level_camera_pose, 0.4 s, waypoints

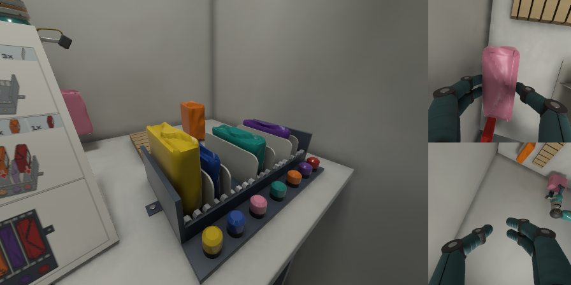R 94 -441 353, -52 50 69, -59 37 -72, 23, tips 0 -21 145, 12 19 146, -12 20 147. L -416 35 371, -11 99 11, 67 15 -72, 49, tips 0 33 145, 12 -33 146, -12 -33 146. Base. Head -5 24. Camera 203, 0 41 91, 100 0 0
R523390338448550569441537428023t500500500i500500500m500500500 L396509343489599511567515428049t500500500i500500500m500500500 B500500500 E500500

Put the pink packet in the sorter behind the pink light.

R524390338448550569441537428023 L418491336493599511539513409034t500473492i500521495m500521495
